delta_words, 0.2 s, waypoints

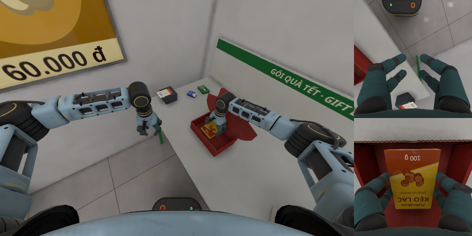R 224 605 398, 0 100 -1, -52 1 86, 79, tips 19 -48 131, 19 47 131, -19 48 131, -19 -48 131. L -124 481 300, 0 100 1, -100 0 -1, 25, tips 19 21 131, 19 -21 131, -19 -21 131, -19 21 131. Base. Head 0 52. Camera 710, 0 79 61, 100 0 0

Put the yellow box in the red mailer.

R right 4 down 44 away 2 tipaway 0 close 15t500508500i500486500m500486500r500515500 L right 0 tipaway 0 open 1t500500500i500499500m500500500r500500500 B500500500 E499500
